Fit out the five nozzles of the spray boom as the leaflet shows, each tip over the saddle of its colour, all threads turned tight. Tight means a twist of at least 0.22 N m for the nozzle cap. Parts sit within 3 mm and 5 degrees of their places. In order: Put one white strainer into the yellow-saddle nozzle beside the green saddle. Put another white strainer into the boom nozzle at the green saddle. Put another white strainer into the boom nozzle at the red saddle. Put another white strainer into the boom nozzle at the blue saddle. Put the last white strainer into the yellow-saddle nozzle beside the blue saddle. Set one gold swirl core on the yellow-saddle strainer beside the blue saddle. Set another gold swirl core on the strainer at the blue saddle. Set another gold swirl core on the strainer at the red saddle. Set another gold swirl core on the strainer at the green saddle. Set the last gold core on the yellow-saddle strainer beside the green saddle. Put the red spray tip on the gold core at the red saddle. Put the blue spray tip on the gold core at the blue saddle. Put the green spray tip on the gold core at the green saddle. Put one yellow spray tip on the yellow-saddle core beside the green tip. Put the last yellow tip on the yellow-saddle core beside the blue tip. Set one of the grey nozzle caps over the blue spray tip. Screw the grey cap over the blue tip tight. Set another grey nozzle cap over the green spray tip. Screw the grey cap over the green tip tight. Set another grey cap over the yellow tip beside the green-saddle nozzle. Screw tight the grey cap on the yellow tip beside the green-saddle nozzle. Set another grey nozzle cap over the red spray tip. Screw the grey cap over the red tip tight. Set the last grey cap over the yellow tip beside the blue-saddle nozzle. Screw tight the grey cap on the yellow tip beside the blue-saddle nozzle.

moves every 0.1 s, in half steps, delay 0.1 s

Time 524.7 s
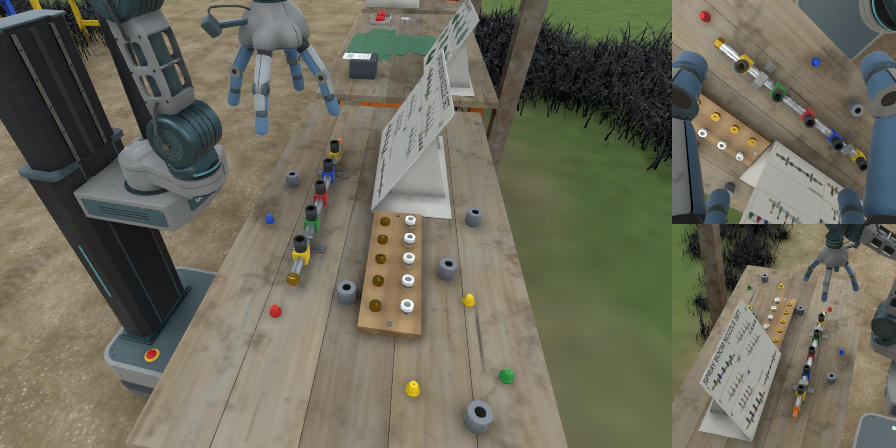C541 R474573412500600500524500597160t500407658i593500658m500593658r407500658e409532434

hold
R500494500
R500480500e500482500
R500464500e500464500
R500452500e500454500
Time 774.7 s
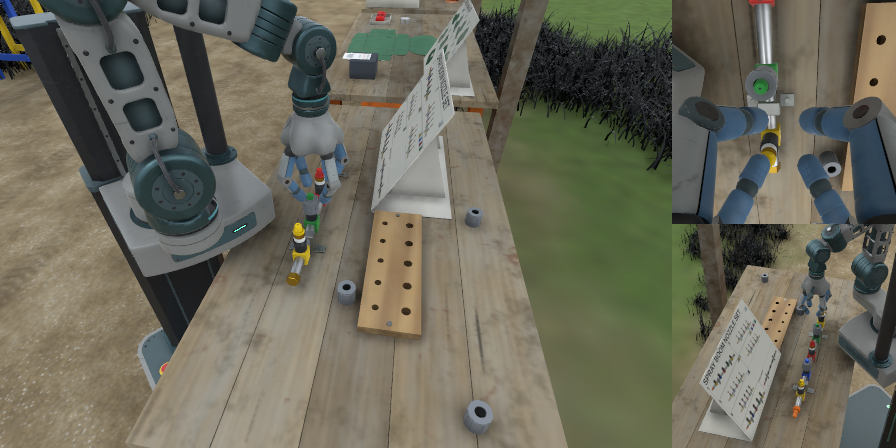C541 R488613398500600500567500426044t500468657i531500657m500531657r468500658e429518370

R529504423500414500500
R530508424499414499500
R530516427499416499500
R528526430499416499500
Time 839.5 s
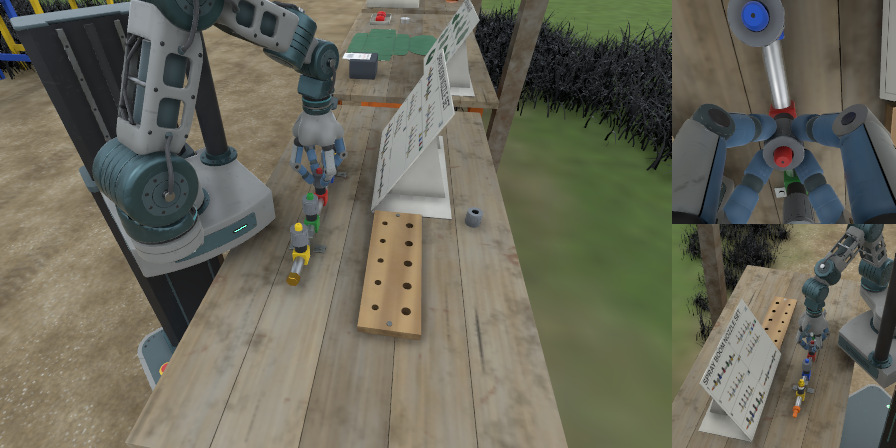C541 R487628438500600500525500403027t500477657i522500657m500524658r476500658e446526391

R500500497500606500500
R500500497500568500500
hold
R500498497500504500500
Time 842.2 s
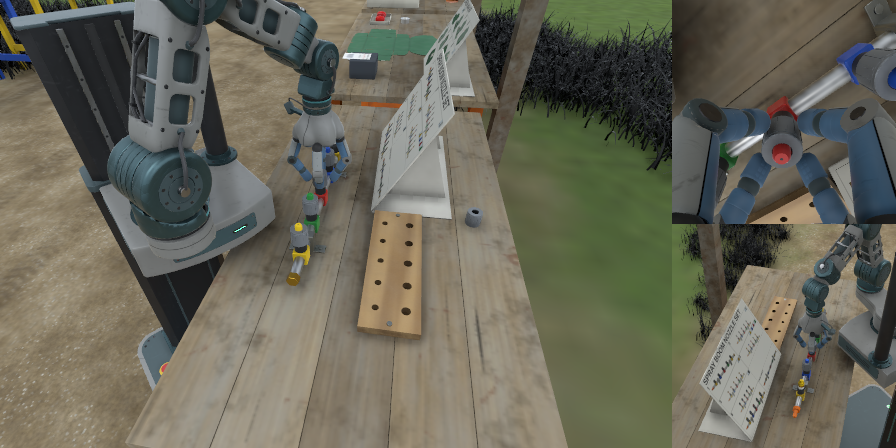C541 R487628438500600500598500517040t500471657i529500657m500530658r470500658e448524391

R500500500500388500500
R500500500499388501500
R499500499500390500500
R500500500500390500500
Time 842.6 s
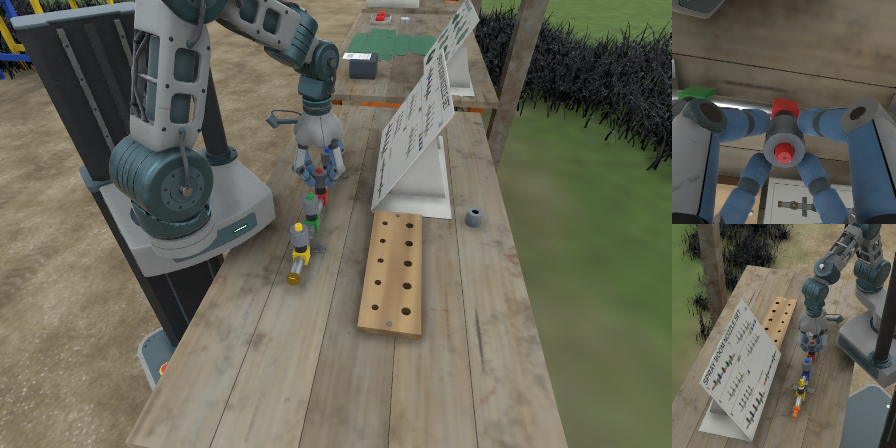C541 R487628438500600500556500583040t500471657i529500657m500530658r470500658e449524391

R500500500500388500500
R500500500500388500500
R500498500500388500500
R500500500500388500500
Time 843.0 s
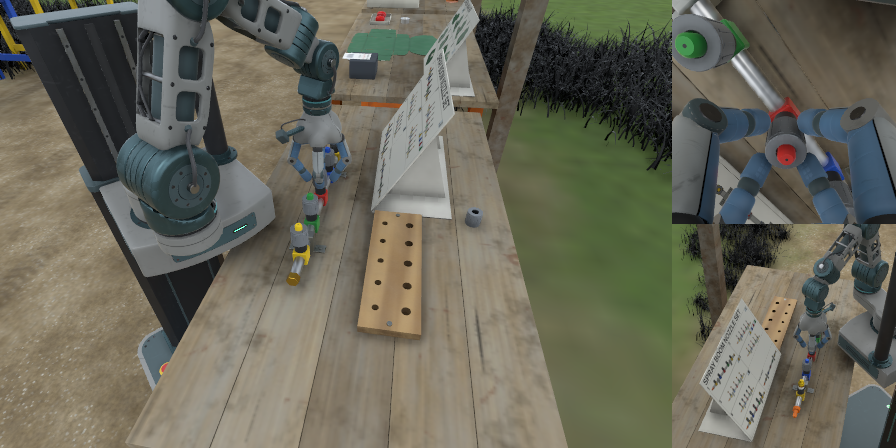C541 R487628438500600500480500598040t500471657i529500657m500530658r470500658e450523391

R500500500500390500500
R499500501500390500500
R500500500499388499500
R500500500500388500500
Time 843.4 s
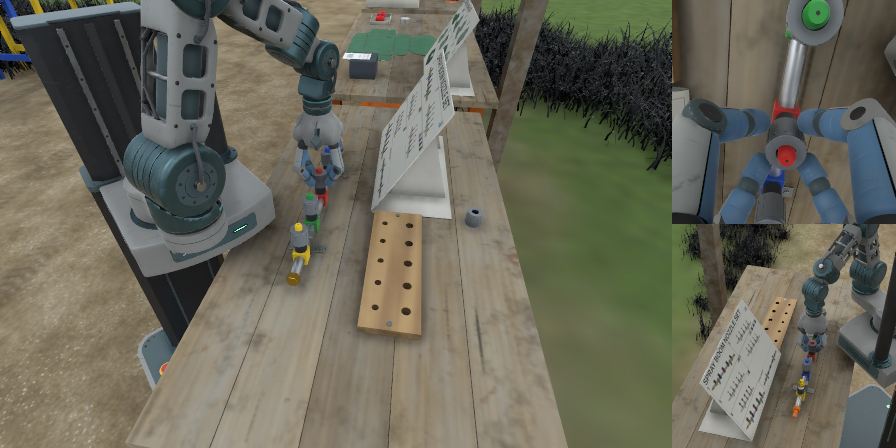C541 R487628438500600500416500555040t500471657i529500657m500530658r470500658e450522391

R500500500500390500500
R499500499500390500500
R500500500500388500500
R500498500500412500500
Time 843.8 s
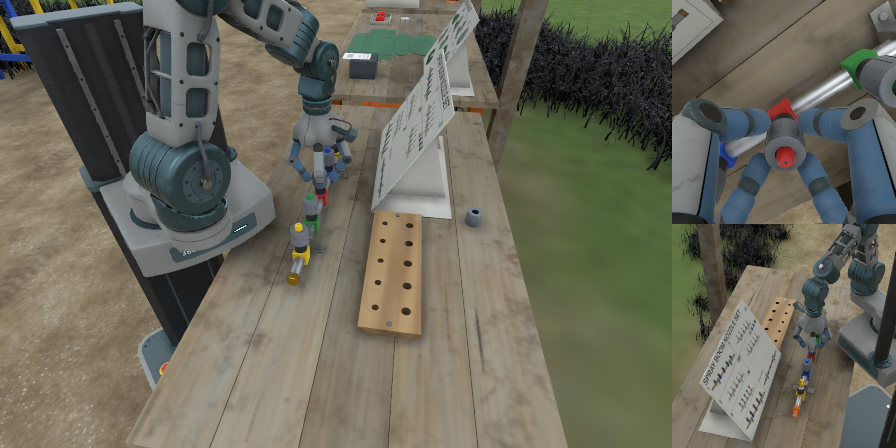C541 R487628438500600500402500479040t500471657i529500657m500530658r470500658e451522392

R500498500500454500500
hold
hold
hold
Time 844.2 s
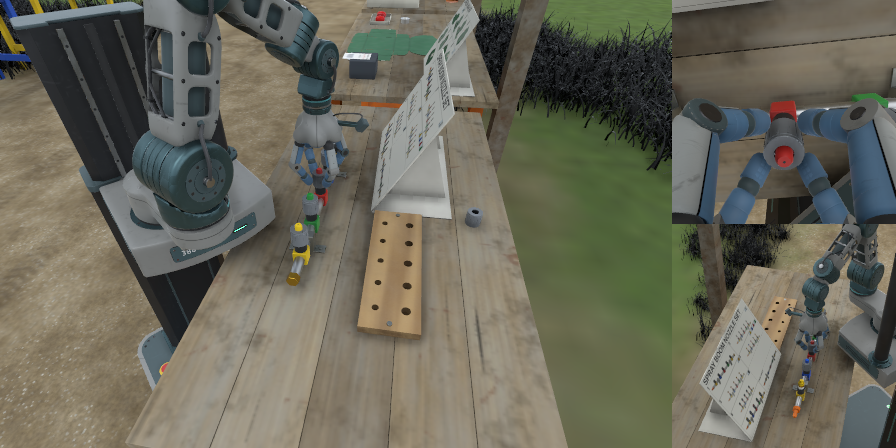C541 R487628438500600500413500450040t500471657i529500657m500530658r470500658e451521392

Rt500505500i495500500m500494500r506500500
hold
Rt500505500i495500500m500494500r506500500
Rt500505500i495500500m500499499r501500499
Rt500501500i495500500m500500499r500500499
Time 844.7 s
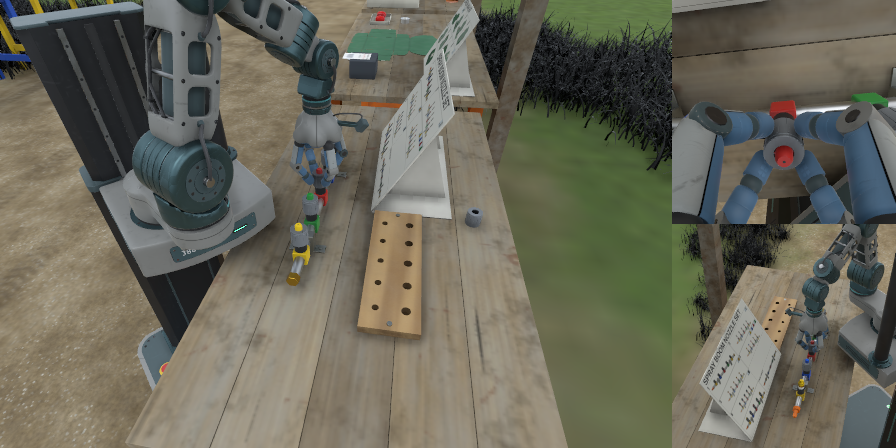C541 R487628438500600500413500450031t500476658i524500658m500526658r474500658e451521391

Rt500503498i495500498m500492497r508500497
Rt500507496i488500494m500484494r516500494
Rt500510495i486500492m500482492r519500492
R500500500501524499500t500509496i486500493m500483493r517500493
R500500500501564499500e494506497
R500500500500594500500
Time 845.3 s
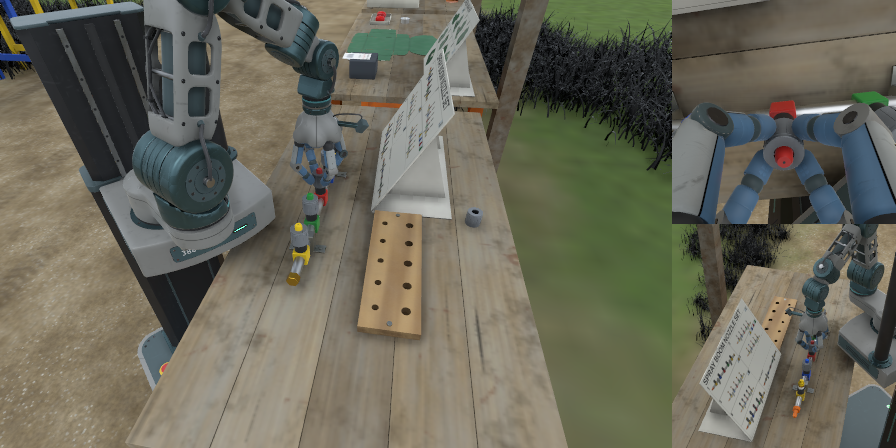C541 R487628438500600500408500461028t500477657i523500657m500524657r476500658e450522391

R500500500500606500500t500510496i484500493m500482492r518500492
R501500501500608500500t500511495i482500491m500480490r521500490
R501500501500610500500t500512494i480500490m500477489r522500489
R501500501500608500500
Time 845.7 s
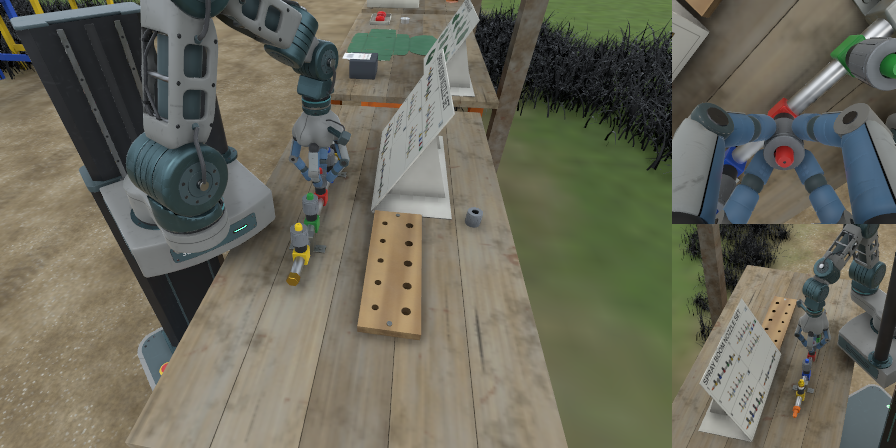C541 R487628438500600500406500534028t500477656i523500657m500524657r476500657e450522391

R501500501499608499500
R503500500499608499500
R503500500500610500500
R503500500500610500500e494508500
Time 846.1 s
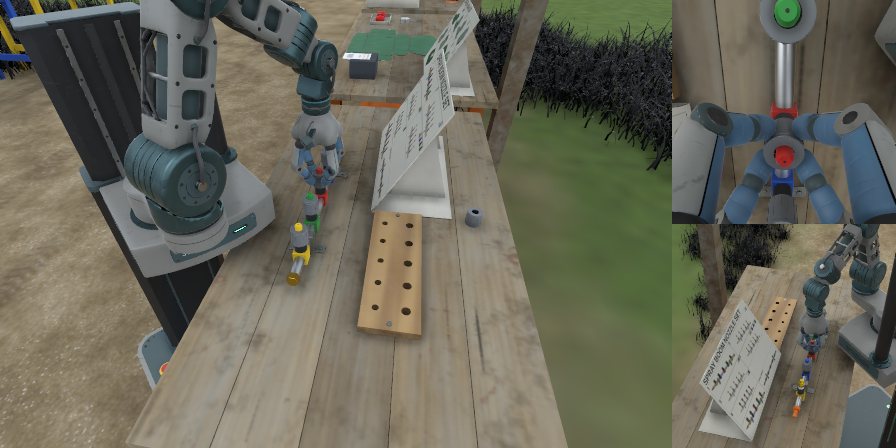C541 R487628438500600500457500590028t500477656i523500657m500524657r476500657e450523391

R503500500500608500500
R503500500499608499500
R503500500500608500500
R503500500500608500500
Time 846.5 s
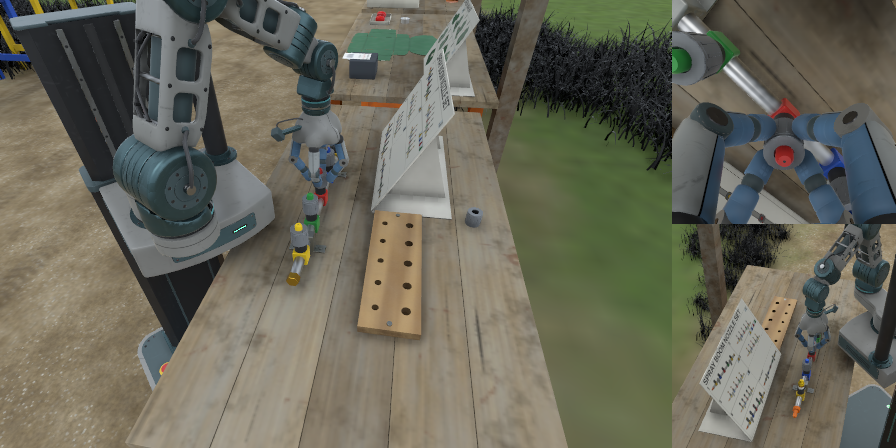C541 R487628438500600499532501595028t500477656i523500657m500524657r476500657e449524391

R504500499500608500500
R504500499500610500500
R504500499499610499500
R504500499499608499500
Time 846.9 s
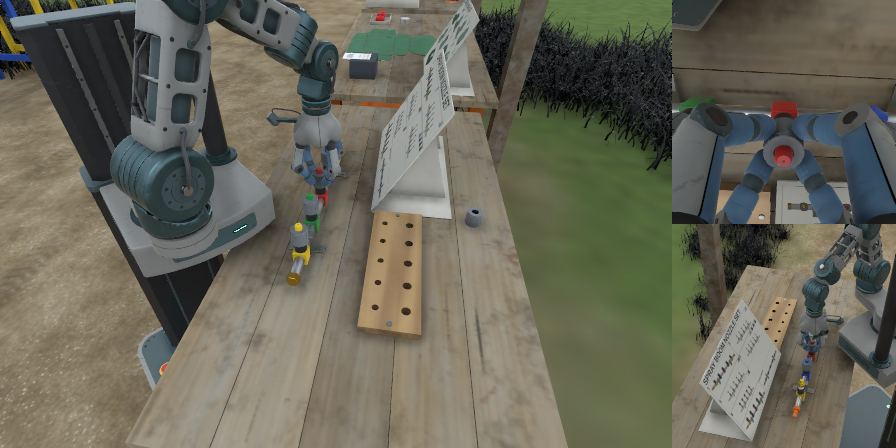C541 R487628438500600500589500545028t500477656i523500657m500524657r476500657e448524391

R504500499500608500500
R503500497501610499500
R503500497500610500500
R503500497500608500500e492508500
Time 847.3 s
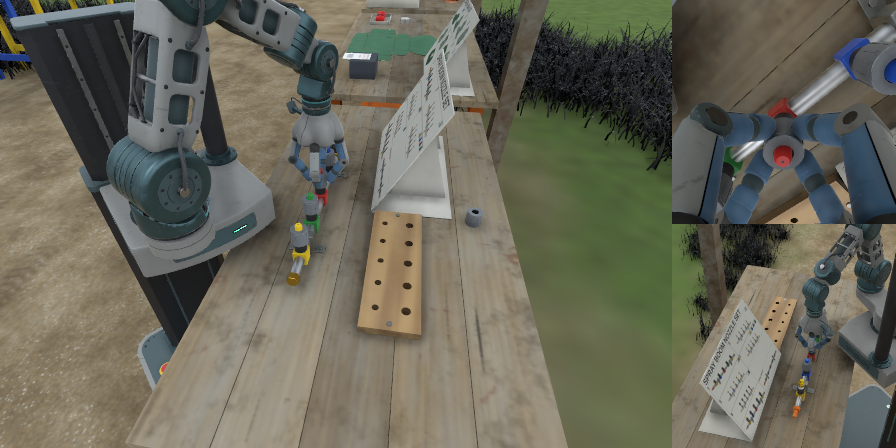C541 R487629438500600500595500470028t500477656i523500657m500524657r476500657e448525391

R503500497500608500500
R501500499501610499500
R501500499500610500500
R501500499500586500500
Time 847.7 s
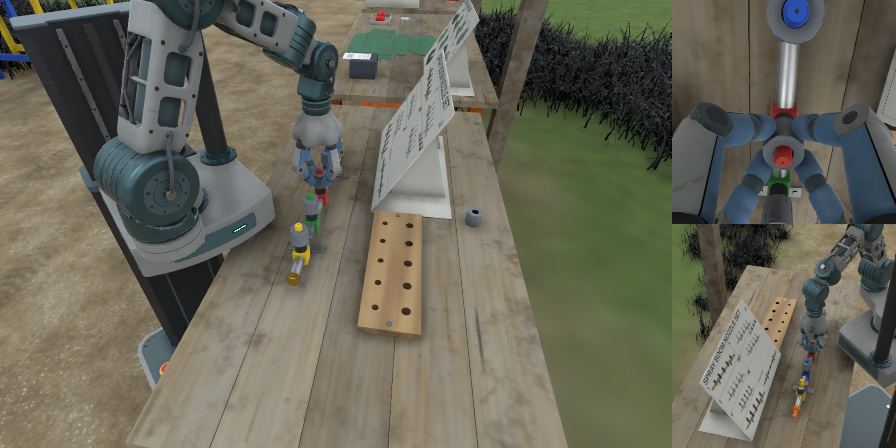C541 R487629438500600500547500412027t500477656i523500657m500524657r476500657e447526391

R501500499500544500500
R501500499500514500500
Rt500512495m499479490
hold
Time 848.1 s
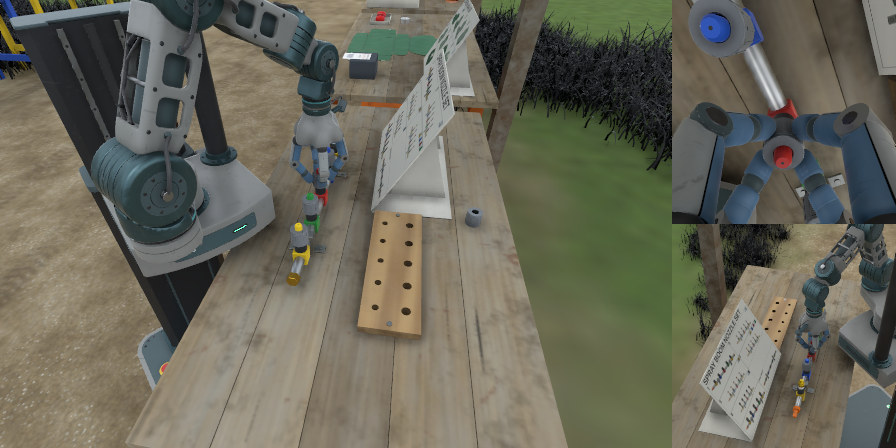C541 R487629438500600500521500402027t500477656i523500657m500523657r476500657e447526391

Rt500509496i485500492m500484492r517500492
Rt500503499i495500498m500495498r506500498
Rt500499500i501500500m500501500r499500500
Rt500497500i503500500m500503500r497500500
Rt500495500i505500500m500505500r495500500
Rt500493500i507500500m500507500r494500499
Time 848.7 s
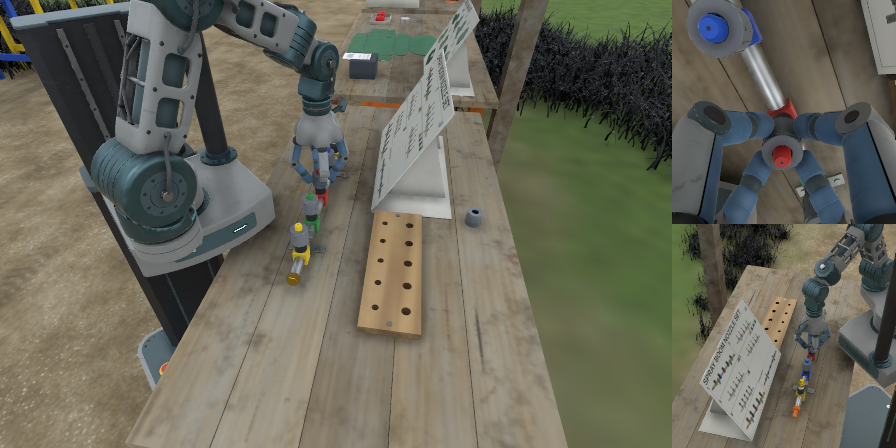C541 R487629438500600500520500402034t500473657i525500657m500526657r473500658e447526391

Rt500495500m500505500
Rr498500500
R500496500
R500482500
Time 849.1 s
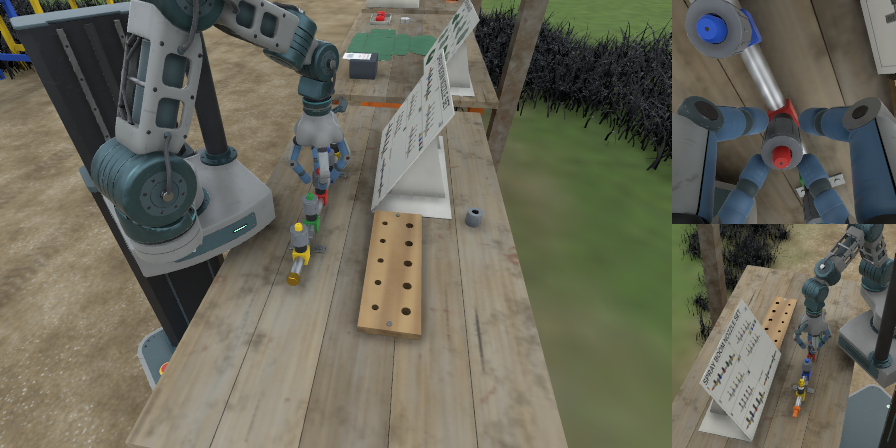C541 R487628438500600500520500402044t500468657i531500657m500531657r468500657e446526391

R500462500500498500500t500500501
R503440494500486500500
R512430486500470500500
R531448468500446500500
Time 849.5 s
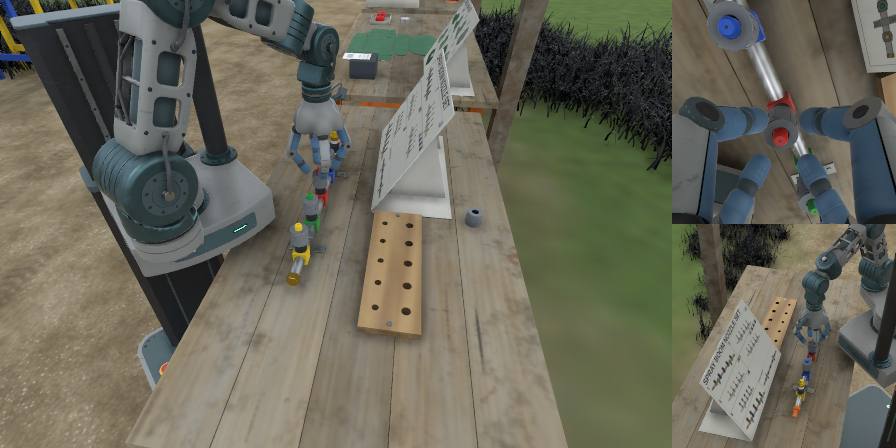C541 R488618436500600500530500405044t500468658i531500657m500531657r469500658e444523387

R550476448500428500500
R560498435500418500500
R563510433500416500500
R564514437499414501500
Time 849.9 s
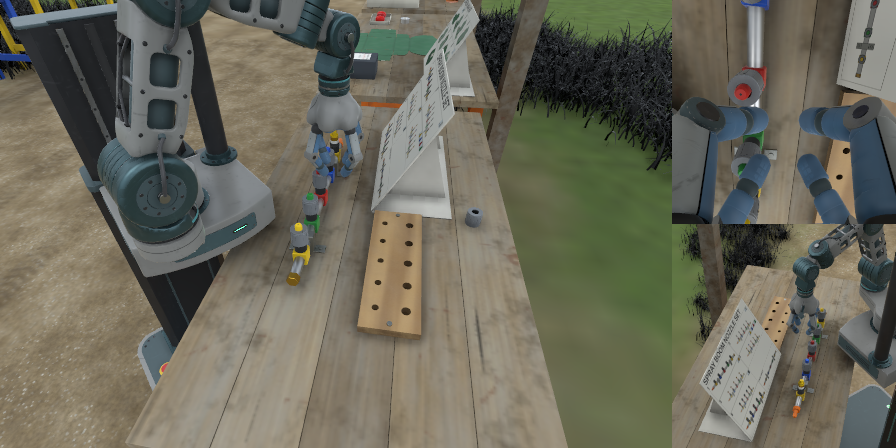C541 R500615425500600501575501434044t500468658i531500657m500531657r469500658e447523383

R567514440499414499500
R571514447499416499500
R575512451499416499500
R580514460500414500500e555528500
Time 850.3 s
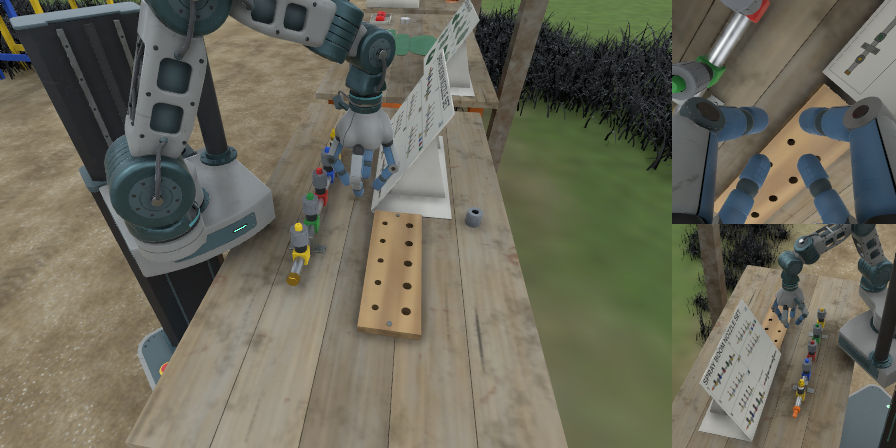C541 R514618413500600500599500489044t500468658i531500657m500531657r469500658e455526383

R585512464500414500500
R584512467499416499500
R586510474500416497500
R588510480500416497500
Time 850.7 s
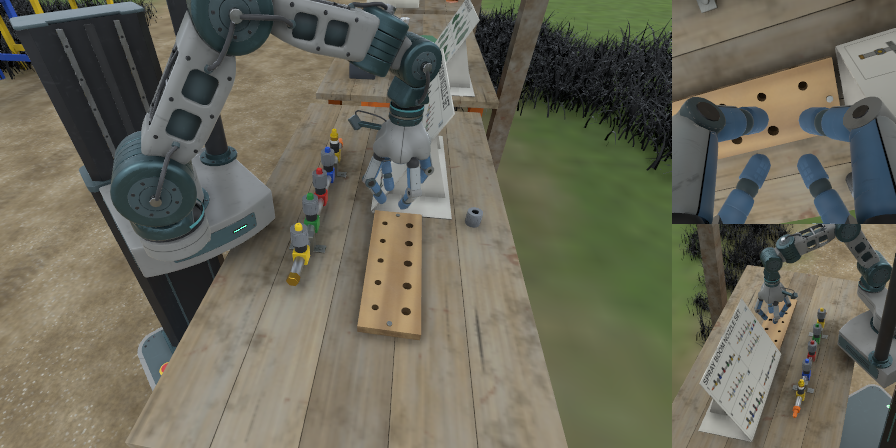C541 R532621407499600500588501548044t500468658i531500657m500531657r469500658e468532384

R590510481499416499500
R591510486499414499500
R589510490500414500500
R589510496501416499500
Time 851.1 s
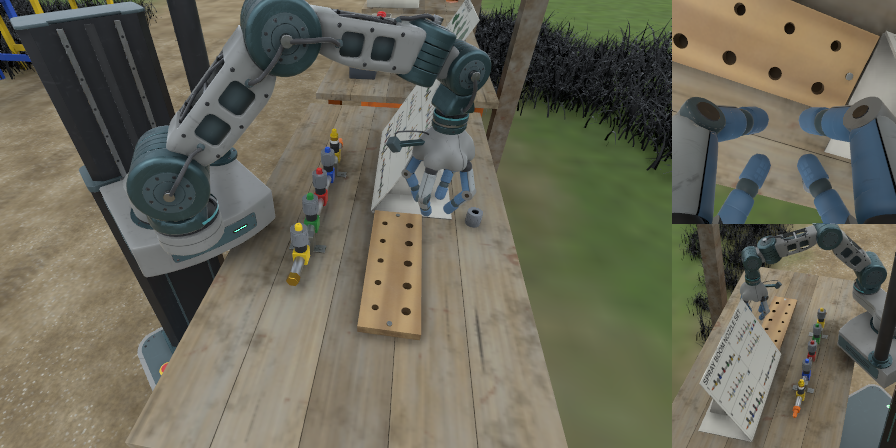C541 R551623403499600500545501589044t500468658i531500657m500531657r469500658e484540386

R590512505500416497500
R587514522500416497500
R579514541500420497500
R568514560500448497500
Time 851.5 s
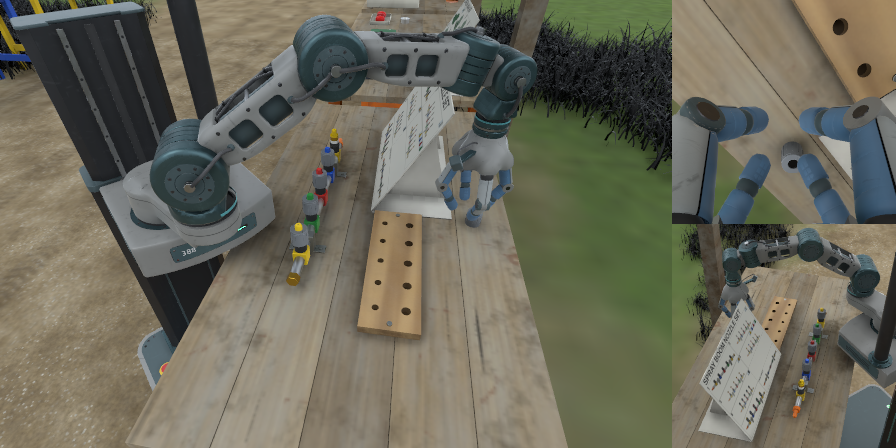C541 R568625407499600500488499599044t500468658i531500657m500531657r469500658e499551392

R553516574499478499500e551550562
R533512570499494499500e532536555
R517508553e516522537
R506502524
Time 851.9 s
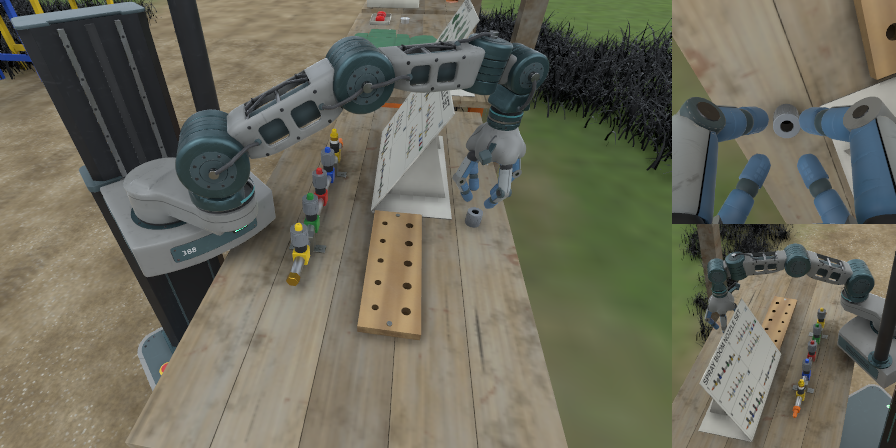C541 R576628420499600500477500597044t500468658i531500657m500531657r469500658e507559403

hold
hold
R499500501
hold
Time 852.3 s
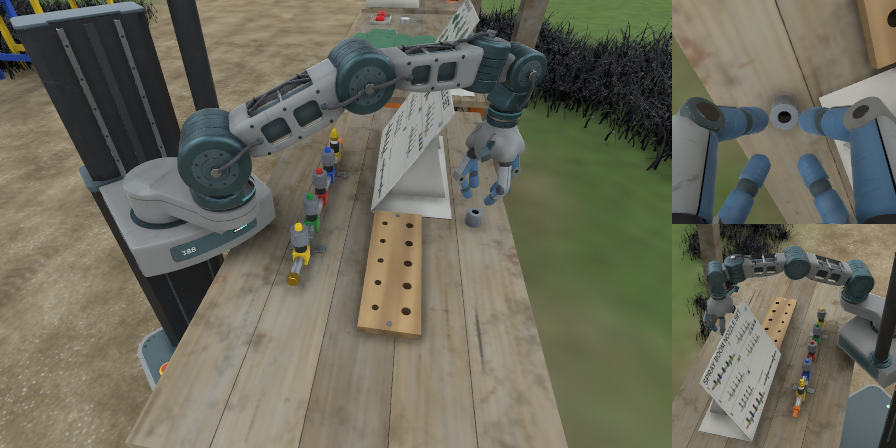C541 R577628421500600500478500597044t500468658i531500657m500531657r469500658e507560403

R500510500
R500530500
R500552500
R500566500
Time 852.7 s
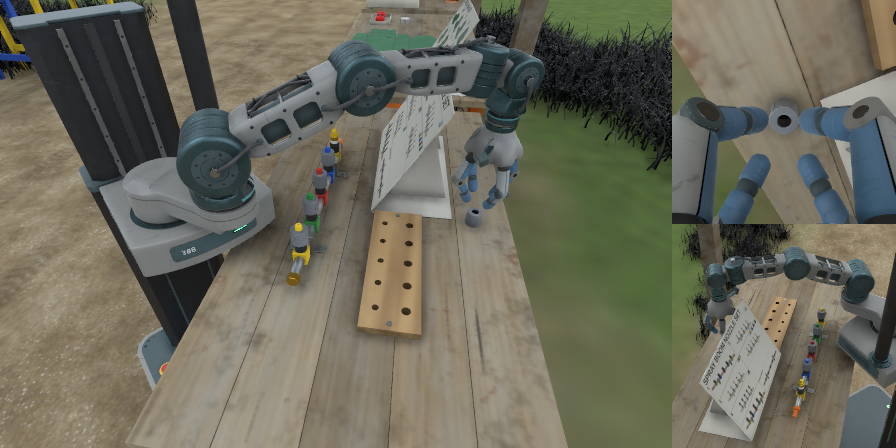C541 R576632421500600500478500597044t500468658i531500657m500531657r469500658e507560403

R501564499
R501548499
R501528499
R499512499
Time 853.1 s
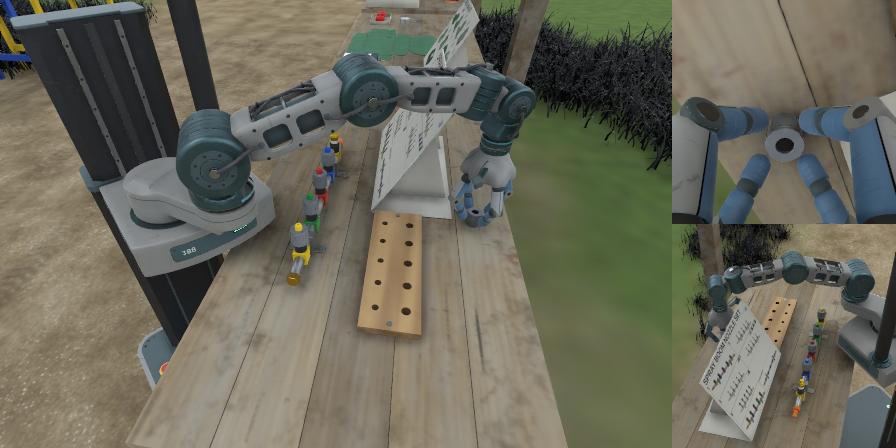C541 R577644421500600500478500597044t500468658i531500657m500531657r469500658e508565403

hold
R500498500
hold
Rt500506500i496500500m500495500r505500500
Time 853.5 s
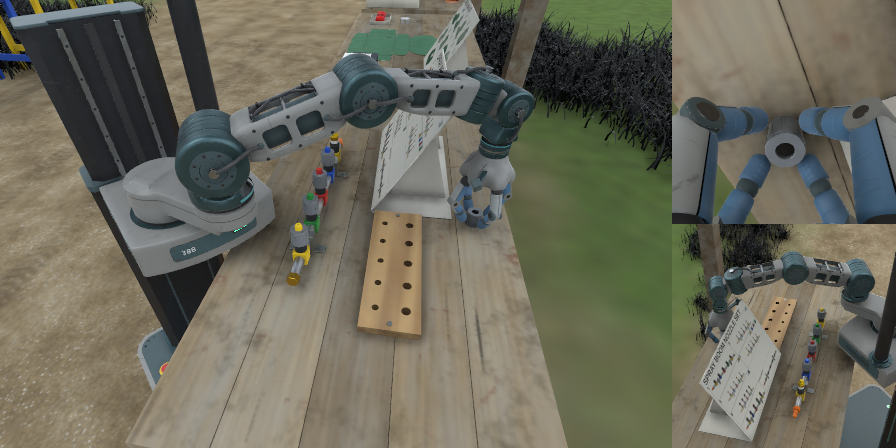C541 R577644421500600500478500597044t500468658i531500657m500531657r469500658e508566403

hold
Rt500506500m500495500r505500500
Rt500506500i496500501m500495500r505500500
Rt500506500i496500500m500495500r505500500
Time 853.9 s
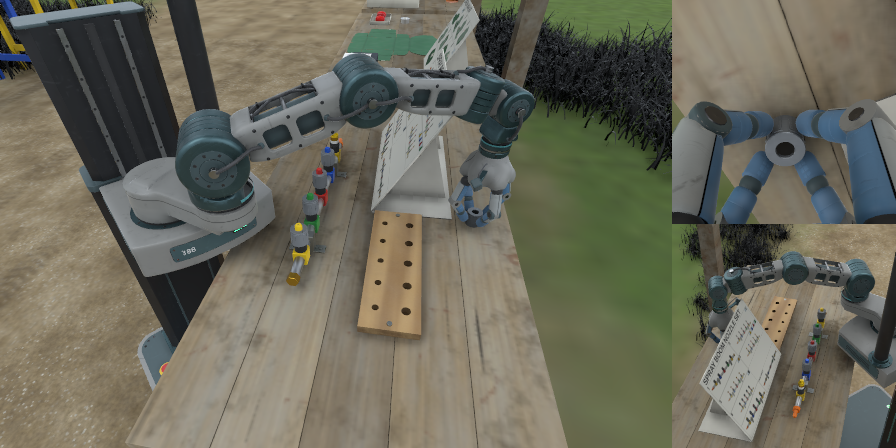C541 R577644421500600500478500597032t500475658i527500657m500526658r474500658e508566403

Rt500501499i495500500m500499500r505500500
Rt500503499i498500499m500497499r501500499
Rt500508496i491500496m500489495r509500496
Rt500513494i483500492m500481491r516500492
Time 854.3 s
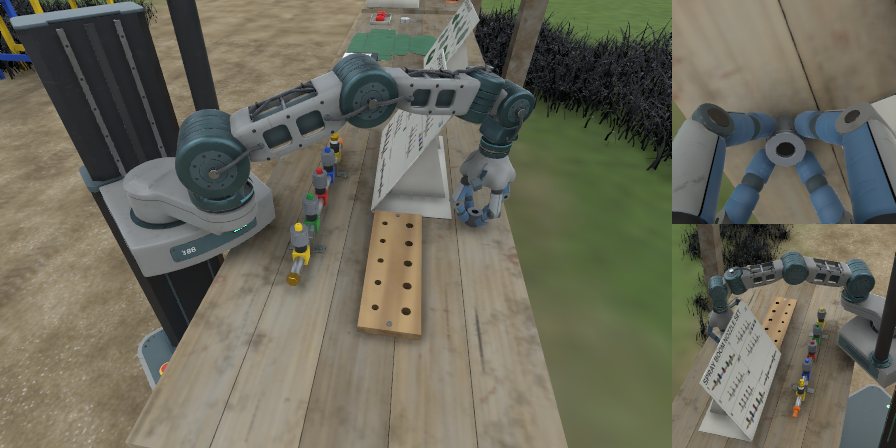C541 R577644421500600500478500597030t500477658i526500658m500526658r476500658e508565403

Rt500516492i478500489m500476488r521500489
R499498499t500515493
R497488491
R496474479
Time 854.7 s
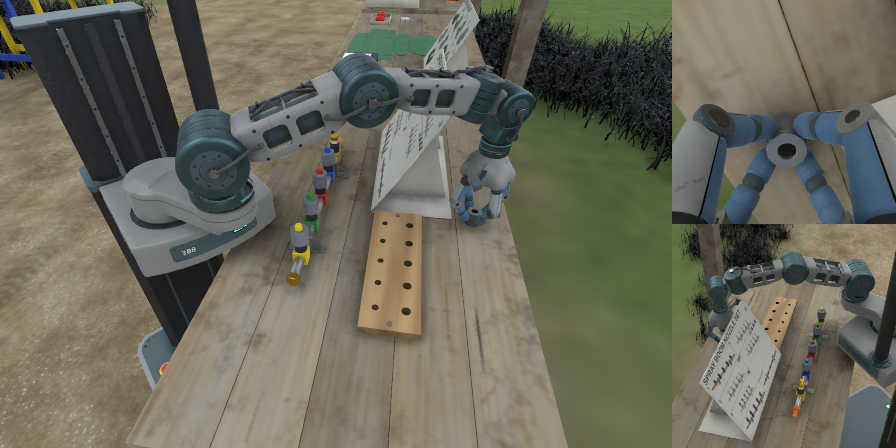C541 R577644420500600500478500597028t500478657i525500657m500525658r478500657e508565403

R493460455r519500491
R488452432
R480446415
R469440414
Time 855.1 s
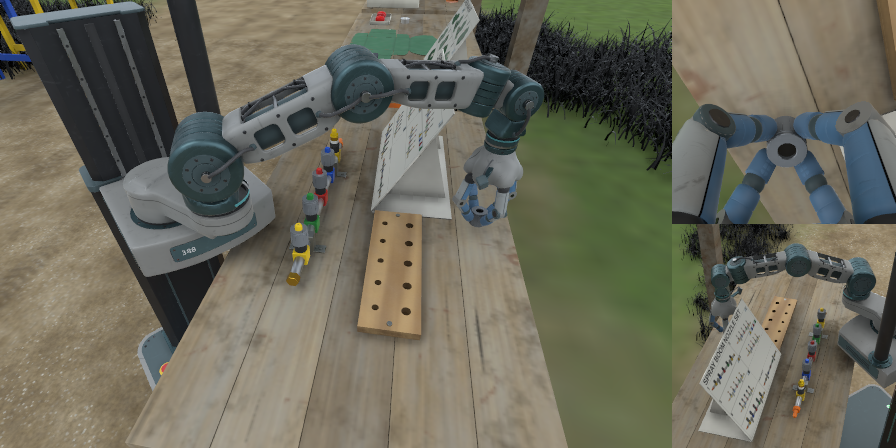C541 R574634408500600500478500597028t500478657i525500657m500525658r478500657e504558394

R448438431e445452445
R425440450500498500500
R407446472
R398452489501496501500
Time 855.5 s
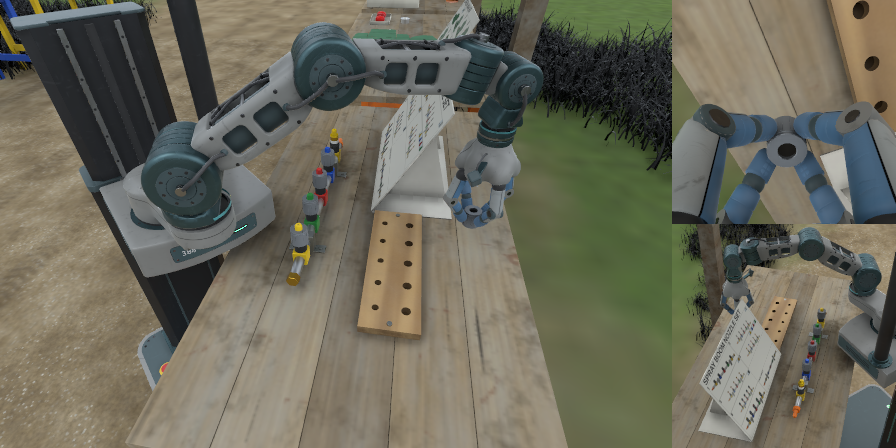C541 R561622396501600500477500597028t500478657i525500657m500525658r478500657e490546384

R395458503500496503500
R394462510
R393464518500498503500
R396466527501496501500
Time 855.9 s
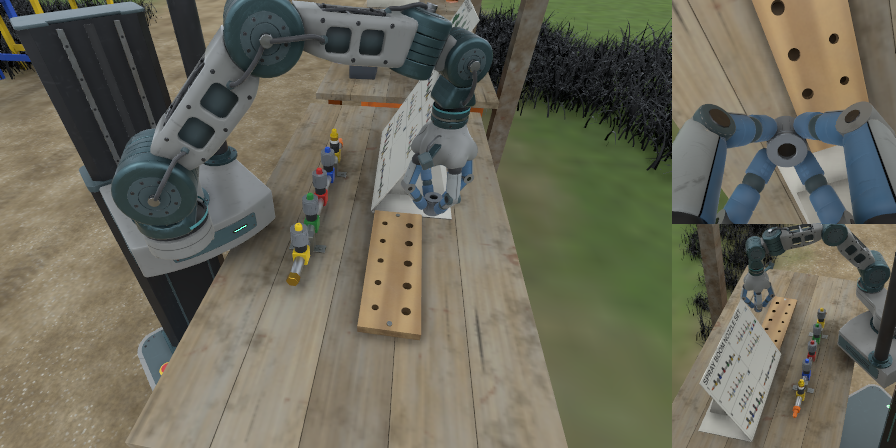C541 R541615397501600500475500597028t500478657i525500657m500525658r478500657e475537381

R401470544
R409474561500496503500
R421480577
R432484589500496503500t500513494i478501489m501476488r519501490
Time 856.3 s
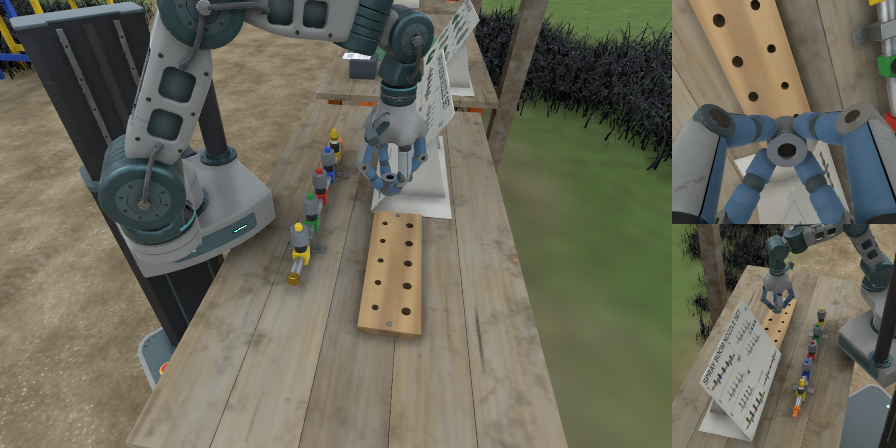C541 R520609408501600500473500596028t500478657i525500657m500525658r478500657e455527381

R442488599
R450490605501496501500i478501489m501476488r519501491
R457494606i478501489m501476488r519501491
R463494606500496500500i478501489m501476488r519501491
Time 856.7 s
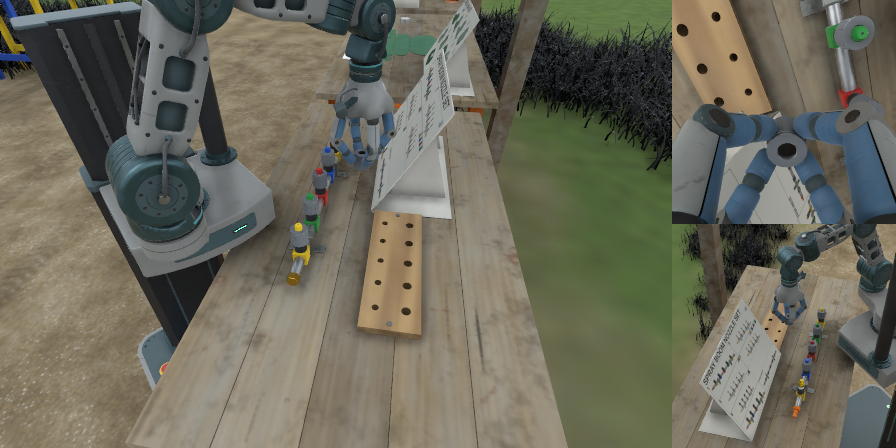C541 R509607429500600500470500596028t500478657i525500657m500525658r478500657e452525387

R469496609i478501489m501476488r519501490e515514551
R473498611501496501500i478501489m501476488r519501490
R476500608i478501489m501476488r519501490
R477500610500496500500i478501489m502476488r519501491
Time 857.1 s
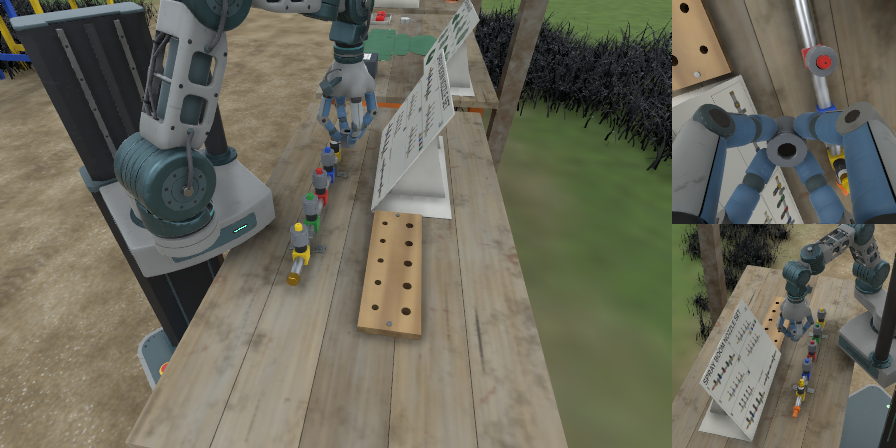C541 R502606452500600500468500595028t500478657i525500657m500525658r478500657e456528398

R478502611i478502489m502476488r519502491
R478500611500496500500i478502489m502476488r519502491
R480500607i478502489m502476488r519502491
R479500600503498500500i478502489m502476488r519502491
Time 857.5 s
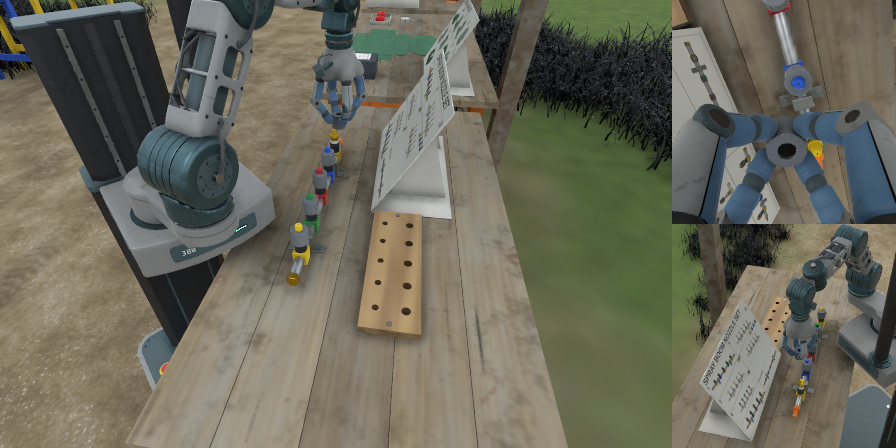C541 R498606475500600499466501594028t500478657i525500657m500525658r478500657e462532414

R484500579503498500500t500513495i478502489m502476488r519502491
R490500553i478502489m502476488r519502491
R495500527i478502489m502476487r519502490
Ri478502489m502476488r519502490
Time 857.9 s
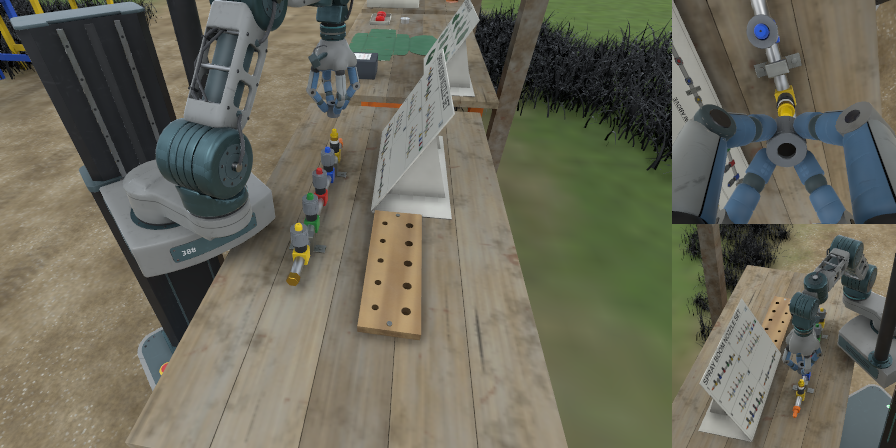C541 R495606487500600500465500594028t500478657i525500657m500525657r478500657e464534423

Ri478502489m502477488r519502490
Ri478502489m502477488r519502490
Ri478502489m502477488r519502490
R500508500i478502489m502477488r519502490
R501524499i478502489m502477488r519502490
